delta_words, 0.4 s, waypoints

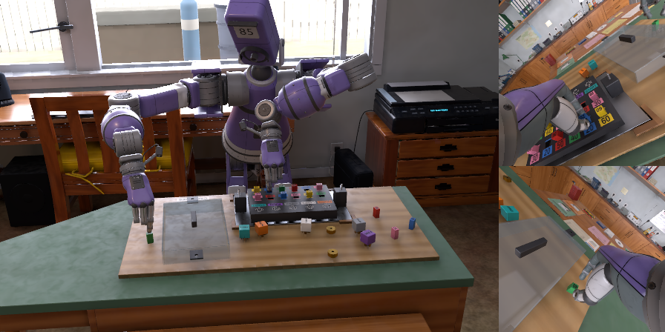R -286 715 1226, 0 100 0, 34 0 -94, 12, tips 15 28 124, 15 66 125, 7 43 74, -10 40 66. L 42 716 1441, 0 100 -3, -11 3 99, 0, tips 16 -36 124, 16 -57 125, 7 -45 64, -10 -43 57. Base. Camera 1633, -1 41 91, 100 2 0

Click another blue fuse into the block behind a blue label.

R right 1 open 1t500500500i500500500m500500500r500500500 L right 2 down 18 away 2 tipaway 0t505471486i506530484m500500499r500500499 B500500500
